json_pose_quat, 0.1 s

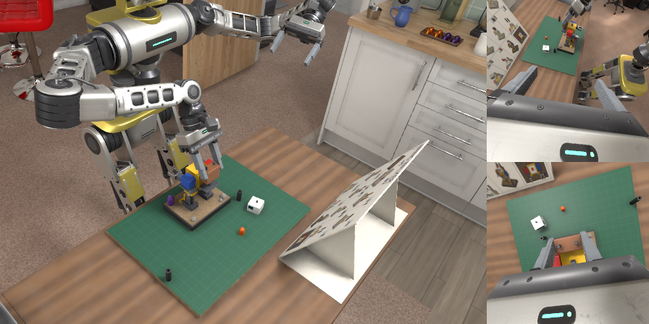R 440 -154 979, 47 -3 -88, -6 -100 0, 47. L 384 271 1142, 3 -80 -59, -100 -4 0, 110. Base. Camera 920 -766 1666, -41 65 -64, 79 60 10
{"right": {"position": [0.440, -0.154, 0.979], "rotation": [0.007, 0.970, -0.027, 0.243], "gripper": 0.047}, "left": {"position": [0.384, 0.271, 1.142], "rotation": [0.313, 0.642, -0.620, 0.324], "gripper": 0.110}, "base": [0.000, 0.000, 0.000]}

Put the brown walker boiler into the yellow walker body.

{"right": {"position": [0.440, -0.154, 0.971], "gripper": 0.037}}
